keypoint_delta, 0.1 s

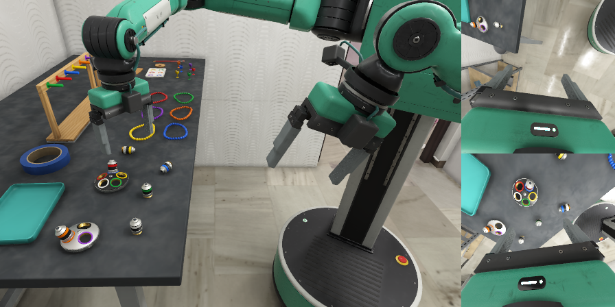R -212 328 538, -1 100 1, 58 0 82, 104. L 127 252 345, -36 93 6, 93 35 13, 106. Camera 471, 2 56 83, 100 -4 0

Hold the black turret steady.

R484515503486499517515500480 L495533516446491537484473473
